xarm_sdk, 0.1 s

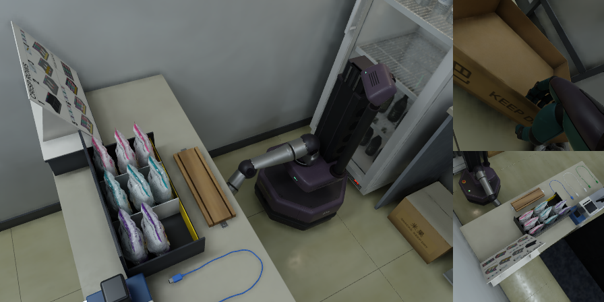R 738 -49 80, -9 -20 -98, 59 -80 11, 45, tips 15 17 124, 21 77 125, 4 77 125, -12 78 121, -28 80 109. Base. Camera 1046 840 1896, -32 -55 -77, -91 42 8
arm.set_servo_cartesian([737.9, -49.5, 80.1, 173.7, 10.7, 35.2])
arm.set_gripper_position(402)
arm.move_thumb(15.3, 16.7, 124.2)
arm.move_index(20.8, 76.8, 125.3)
arm.move_middle(4.1, 77.3, 125.2)
arm.move_ring(-12.1, 78.0, 121.4)
arm.move_little(-27.7, 79.7, 109.2)
base.move(0.0, 0.0, 0.0)

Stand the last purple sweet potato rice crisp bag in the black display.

arm.set_servo_cartesian([737.8, -49.7, 80.1, 173.7, 10.7, 35.2])
arm.set_gripper_position(338)
arm.move_thumb(15.3, 20.9, 124.2)
arm.move_index(20.8, 71.9, 125.3)
arm.move_middle(4.1, 72.4, 125.2)
arm.move_ring(-12.1, 73.6, 121.4)
arm.move_little(-27.7, 74.9, 109.2)
base.move(0.1, 0.0, 0.0)
